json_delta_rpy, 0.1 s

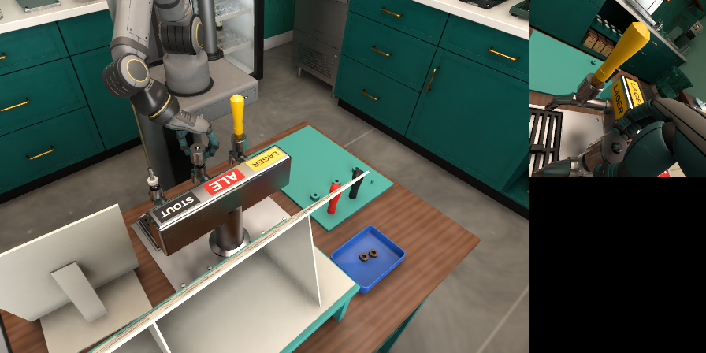R 421 -181 227, -4 2 -100, 65 76 -1, 29, tips 11 15 104, 20 57 105, 5 56 105. Base. Camera 968 -458 747, -54 46 -71, 63 77 2

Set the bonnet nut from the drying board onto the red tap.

{"arm": {"position": {"x": 0.8, "y": 0.4, "z": -2.4}, "grip": 0.17}}
